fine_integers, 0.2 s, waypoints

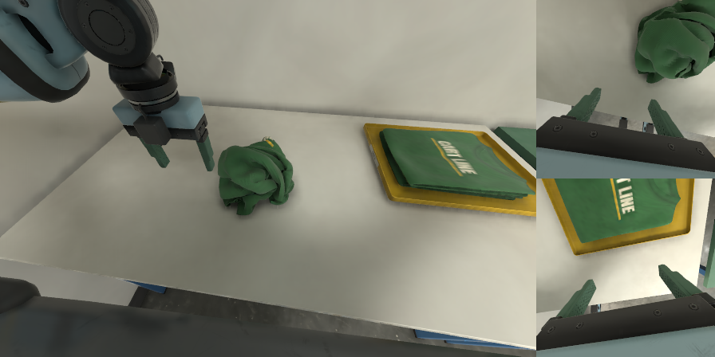R 502 -512 249, 0 0 -100, 0 -100 0, 110. L 446 191 187, 0 0 -100, 0 -100 0, 83. Base. Head 6 50. Camera 214 8 432, 64 6 -76, 10 -100 0
50223,-51195,24932,-31379,-5,21,11000,44630,19096,18670,-31385,-18,25,8300,0,0,0,989,8694

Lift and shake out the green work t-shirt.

50221,-51194,24934,-31374,-6,18,11000,45113,15230,16070,-31423,-17,2,8300,-2,2,1,984,8693
